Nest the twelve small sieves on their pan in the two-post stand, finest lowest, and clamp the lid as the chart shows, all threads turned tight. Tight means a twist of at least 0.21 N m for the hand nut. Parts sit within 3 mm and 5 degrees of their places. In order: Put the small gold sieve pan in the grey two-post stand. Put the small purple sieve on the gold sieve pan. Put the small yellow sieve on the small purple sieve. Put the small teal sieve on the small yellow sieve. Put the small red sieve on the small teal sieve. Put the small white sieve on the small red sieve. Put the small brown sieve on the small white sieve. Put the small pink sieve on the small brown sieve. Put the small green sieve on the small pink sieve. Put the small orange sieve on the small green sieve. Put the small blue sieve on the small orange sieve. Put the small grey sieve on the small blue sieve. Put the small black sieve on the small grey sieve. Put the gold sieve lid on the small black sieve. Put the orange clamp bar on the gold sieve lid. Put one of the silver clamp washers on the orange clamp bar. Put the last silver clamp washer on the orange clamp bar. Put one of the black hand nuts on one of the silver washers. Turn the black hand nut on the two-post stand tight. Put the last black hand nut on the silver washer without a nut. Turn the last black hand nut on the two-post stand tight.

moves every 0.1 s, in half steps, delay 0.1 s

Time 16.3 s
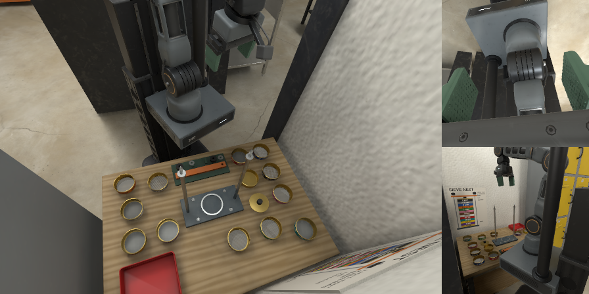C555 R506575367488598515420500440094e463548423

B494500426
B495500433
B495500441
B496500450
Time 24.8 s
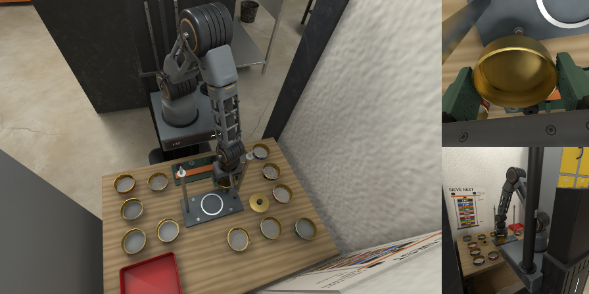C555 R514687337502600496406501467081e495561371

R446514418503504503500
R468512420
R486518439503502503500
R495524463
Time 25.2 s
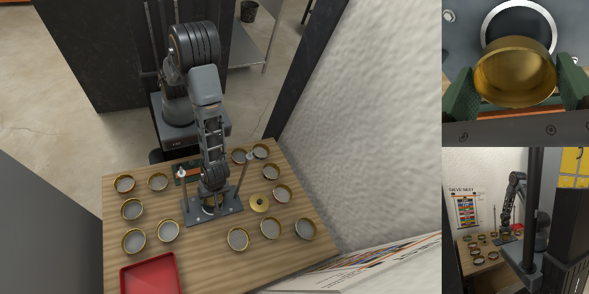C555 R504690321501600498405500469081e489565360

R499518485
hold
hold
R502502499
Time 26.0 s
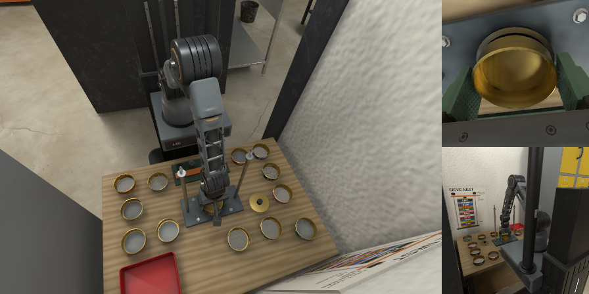C555 R504695319500600499405499469081e490570355

R500506500
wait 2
R500500500
hold
R500500500500500500514
hold
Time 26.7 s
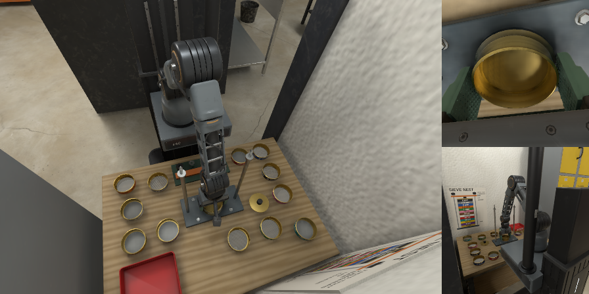C555 R504696319500600499405500469081e490571354

hold
hold
R500496500
R500476500
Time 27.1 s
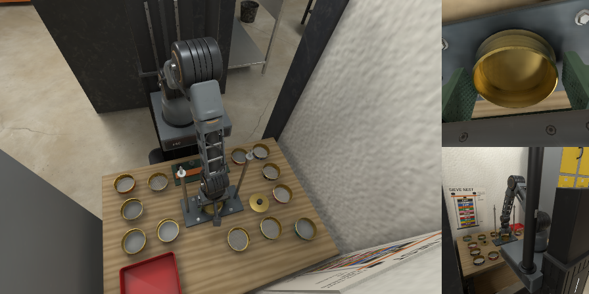C555 R504696319500600499405500469094e490571354

R498456501
R494454507500498500500
R487466516499494498500
R469484533497484499500
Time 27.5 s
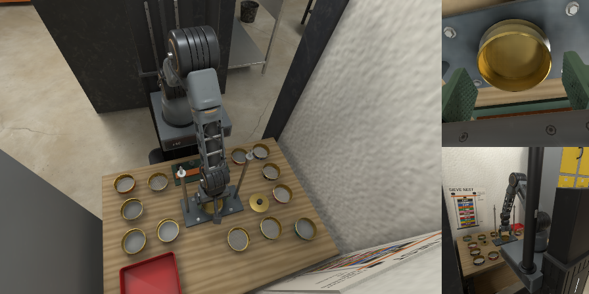C555 R504689319500600499405500469094e488566359

R449496547495476498500
R429502544492468496500
R414502528492464496500
R407504507494464496500
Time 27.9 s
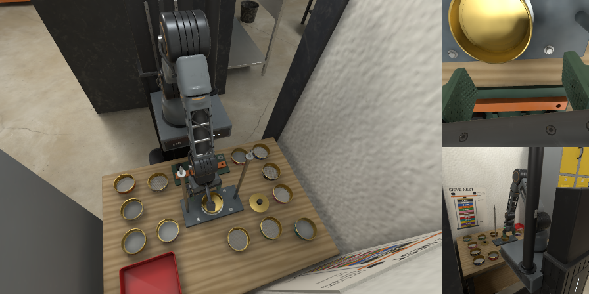C555 R494687327502600495411500454094e482561364

R406504488497464497500
R411506467497462497500
R422508450497462497500
R434510431497462499500
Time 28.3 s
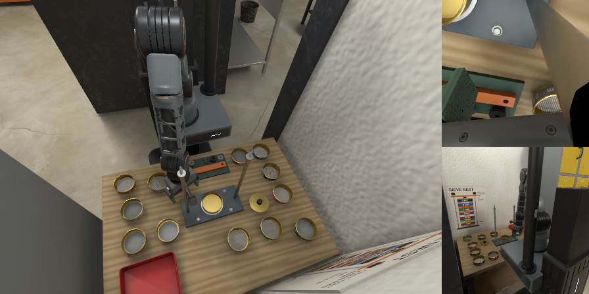C555 R475688326507600493427500432094e470560362

R446510418498462501500
R458510409501462502500
R466510408501464502500
R476508419501470502500
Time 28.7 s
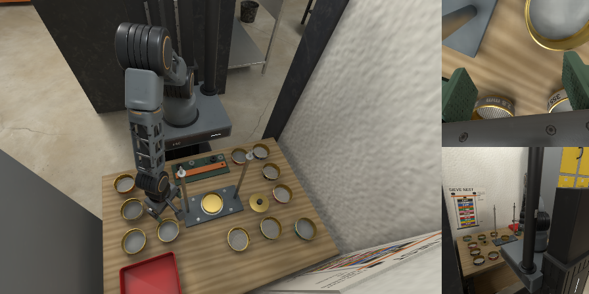C555 R463690310509599494448500414094e463567354

R483506438498478501500
R492504467498488501500
R498502488
hold
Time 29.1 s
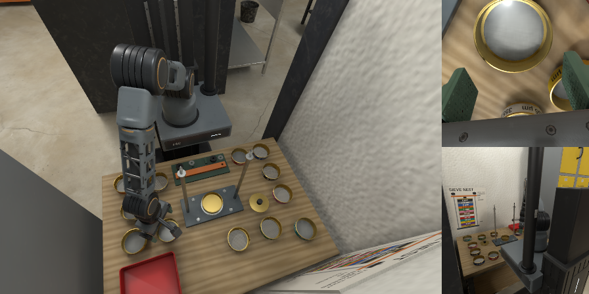C555 R459691297509599496463500407094e461573348

hold
hold
hold
R519502493
R535508485
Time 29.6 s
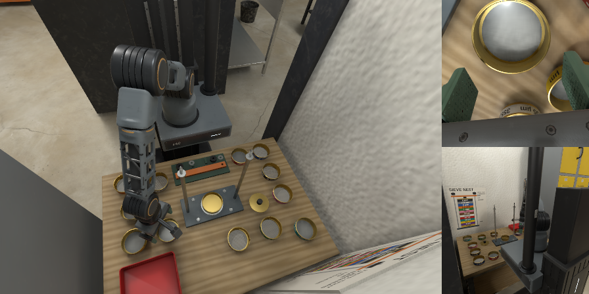C555 R459691296509599496463499407094e461573348

R536520487
R524530491
R511534496
R506532498
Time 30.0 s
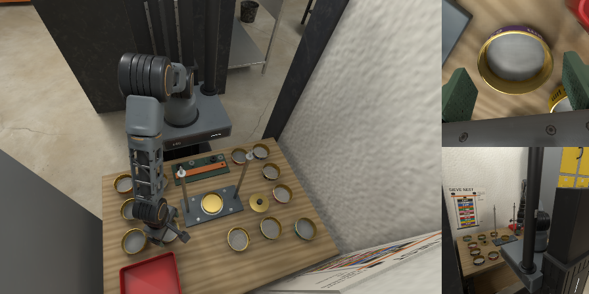C555 R465695294509599496463500407094e464577345

R502520499500500500500
hold
hold
R498500501500500500460
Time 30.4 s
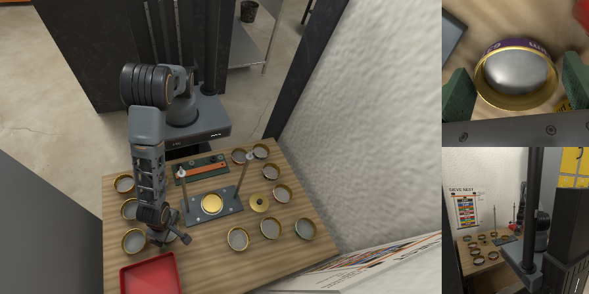C555 R466699294509600496463500407094e465580342

R498500501500500500460
R500500500500500500460
hold
R500500500500500500460
R500500500500500500490
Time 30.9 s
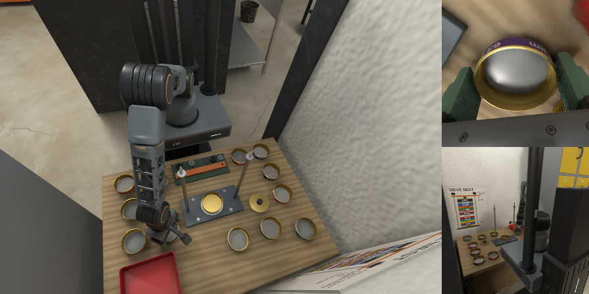C555 R466699294509600496463500407081e465580342

R500498500500500500490
R500488500500500500490
R500474500
R500454500
